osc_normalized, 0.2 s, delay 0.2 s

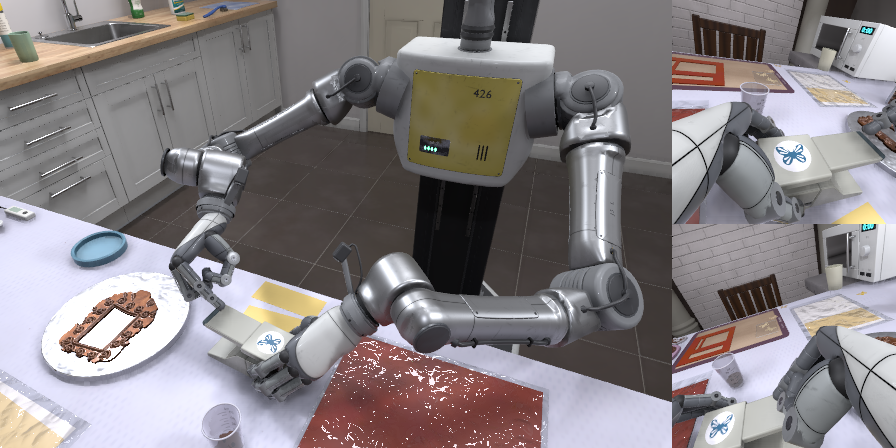R 670 -251 101, 36 65 -67, 88 -48 0, 0, tips 22 48 87, 19 52 134, 7 47 80, -11 43 71. L 682 -152 35, -6 -73 -68, -100 8 0, 61, tips 12 -12 134, 25 -89 135, 6 -89 135, -11 -90 131. Camera 1027 129 586, -74 -35 -57, -41 91 -3

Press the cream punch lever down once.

[0.002, -0.002, -0.050, 0.000, 0.000, 0.000, 0.99, 0.000, 0.000, 0.000, 0.000, 0.000, 0.000, 0.000, 0.000, 0.000, 0.000, 0.000, 0.000, 0.000, 0.000, 0.000, 0.000, 0.000, 0.000, 0.12, 0.000, 0.000, 0.000, 0.000, 0.000, 0.000, 0.000, 0.000, 0.000, 0.000, 0.000, 0.000]
